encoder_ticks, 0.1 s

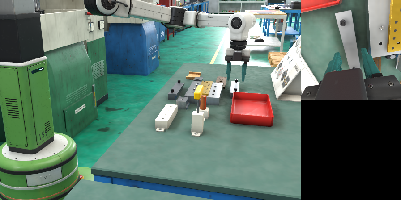R joints -54 77 86 77 -77 -91 65, 866 115 66, 0 0 -100, -100 -2 0, 48. Torso joints 393. Base. Camera 911 -1238 398, -28 91 -31, 96 29 -1
1436,2926,3028,2929,1177,1012,2793,48,393,0,0,2048

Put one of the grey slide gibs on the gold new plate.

1437,2917,3032,2928,1185,1018,2792,48,393,0,0,2048
